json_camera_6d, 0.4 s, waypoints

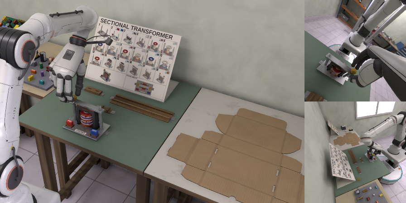R -304 -24 1319, -7 81 59, -41 52 -75, 31, tips 21 40 177, 34 93 178, 9 93 178, -14 57 93, -30 56 84. Base. Camera 899, 5 -81 -58
{"arm": {"position": [-0.304, -0.024, 1.319], "rotation": [0.911, 0.289, -0.295, -0.408, 0.516, -0.753], "gripper": 0.031, "thumb": [0.021, 0.040, 0.177], "index": [0.034, 0.093, 0.178], "middle": [0.009, 0.093, 0.178], "ring": [-0.014, 0.057, 0.093], "little": [-0.030, 0.056, 0.084]}, "base": [0.000, 0.000, 0.000]}

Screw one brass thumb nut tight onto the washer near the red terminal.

{"arm": {"position": [-0.305, -0.023, 1.320], "rotation": [0.898, -0.217, 0.382, 0.436, 0.541, -0.719], "gripper": 0.031, "thumb": [0.021, 0.040, 0.177], "index": [0.034, 0.093, 0.177], "middle": [0.009, 0.093, 0.178], "ring": [-0.014, 0.057, 0.093], "little": [-0.030, 0.056, 0.084]}, "base": [0.000, 0.000, 0.000]}
